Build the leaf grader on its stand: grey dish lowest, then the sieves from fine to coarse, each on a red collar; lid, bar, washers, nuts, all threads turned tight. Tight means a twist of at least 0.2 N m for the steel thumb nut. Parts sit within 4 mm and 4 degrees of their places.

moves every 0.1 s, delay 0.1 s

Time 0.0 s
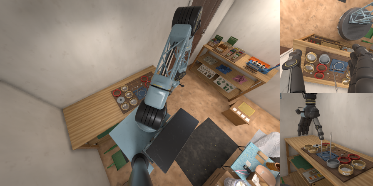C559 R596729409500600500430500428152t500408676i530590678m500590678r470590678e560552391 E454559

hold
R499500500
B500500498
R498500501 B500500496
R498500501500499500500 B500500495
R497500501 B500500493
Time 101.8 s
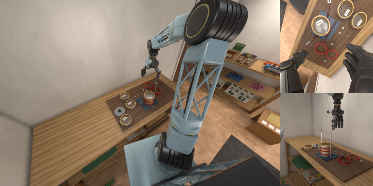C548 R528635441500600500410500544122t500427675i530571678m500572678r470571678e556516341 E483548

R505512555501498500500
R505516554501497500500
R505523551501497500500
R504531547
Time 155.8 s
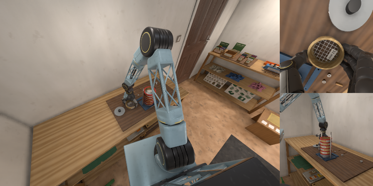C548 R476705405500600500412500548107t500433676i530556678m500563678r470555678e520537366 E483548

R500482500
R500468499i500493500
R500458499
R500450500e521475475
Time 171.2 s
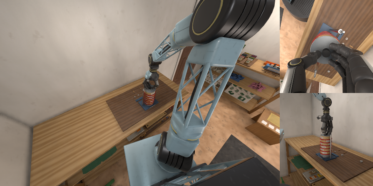C548 R526650414496600501412496548033t500470675i530519676m500527678r470520676e553508326 E483548

R475481503500503499500i500506501
R462481504499505499500t500501501r500503501
R454484506499507498500
R452489506499508498500t500501500
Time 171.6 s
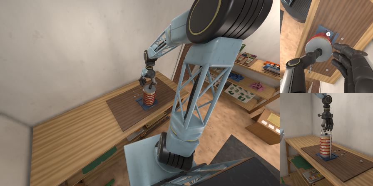C548 R516642415497600501415497552041t500466676i530530678m500531678r470529678e549507325 E483548

R453501506499508499500
R458514506500508499500
R468531505500508499500
R478541503500508500500
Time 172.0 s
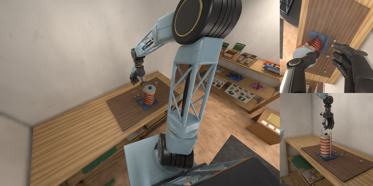C548 R496643418500600500422500562040t500467676i530530678m500531678r470530678e542510332 E483548

R487548501500508501500
R494550501501507501500e493518530
R498551500501508500500e493518529
R501551500501508500500
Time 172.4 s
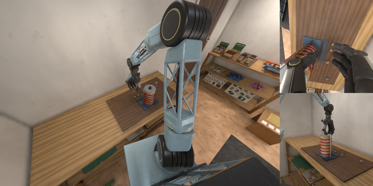C548 R489662419500600500429500571040t500467676i530530678m500531678r470530678e537517346 E483548

R501550500501508500500
R501549500500507500500
R501547500500506500500
R500543500501506500500
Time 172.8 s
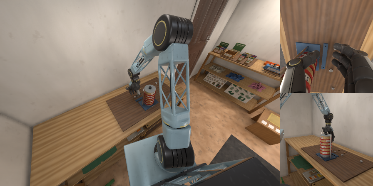C548 R490684419501600499438501579040t500467676i530530678m500531678r470530678e532527358 E483548

R500532499
R500521499
R501510500
hold
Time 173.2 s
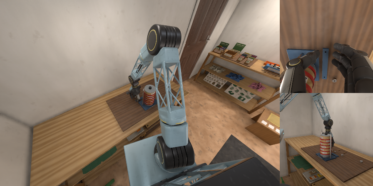C548 R490699418501600500443501582040t500467676i530530678m500531678r470530678e527535366 E483548

hold
hold
hold
R502503501t500504500i500497500m500496500r500496500
R504506502t500507500i500493500m500493500r500493500
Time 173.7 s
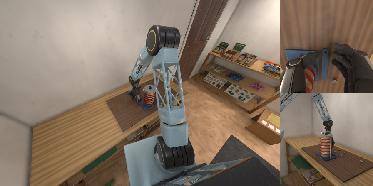C548 R490700419500600500443500582040t500467676i530530678m500531678r470530678e527535366 E483548

R505508502t500510500i500490500m500490500r500489500
R504508502t500512500i500489500m500489500r500488500
R503508502t500502500i500499500m500499500r500499500
R503507501t500505498i500497499m500497499r500497499
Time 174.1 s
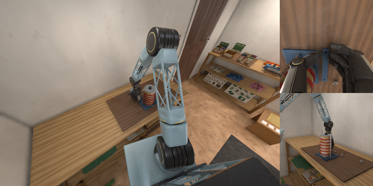C548 R491703420500600500443500582020t500477676i530520678m500520678r470519678e527537368 E483548

R502506501t500502500i500498500m500497500r500497500
R501506501t500505500i500495500m500495500
R501506501m500496500
R501504500t500502499i500499499m500499499r500498499
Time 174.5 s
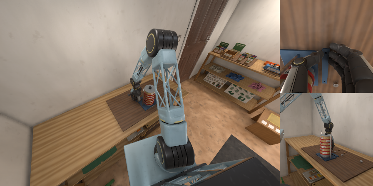C548 R492706420500600500443500582015t500480676i530518678m500518678r470517678e527539370 E483548

R500503500t500506498i500497499m500497499r500496499
R500502500t500501500i500500501m500499500r500499500
R500502500t500503499i500498500m500498500r500498499
Rt500506498i500497499m500497499r500496499
Rt500507498m500496499
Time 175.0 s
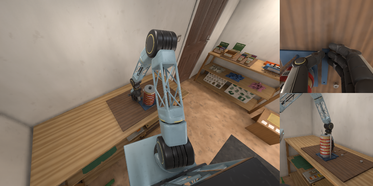C548 R492707420500600500443500582009t500484675i530516678m500515678r470515678e526540371 E483548

Ri500497499r500496499
R500502499t500504499m500497499
R497502497t500503499i500499500m500498500r500497499
R493501494t500501500i500501501m500499500r500498500
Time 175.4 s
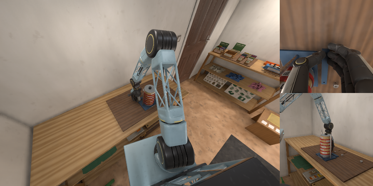C548 R492707420501600500443500582005t500486674i530512676m500514677r470514677e526539370 E483548

R487501490t500499500i500502501m500501500r500499500
R482501487r500501500
R477502484t500498500i500502500
R474501482t500498501m500501501
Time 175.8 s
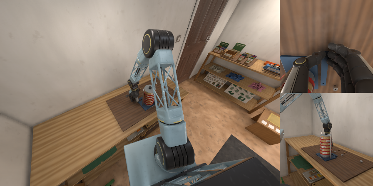C548 R486707416501600500443500582006t500485674i530514677m500514677r470513677e522539369 E483548

R473501480t500500501m500500501
R473500481t500498501i500501501m500501501r500502501
R476500483t500498501
R486500490
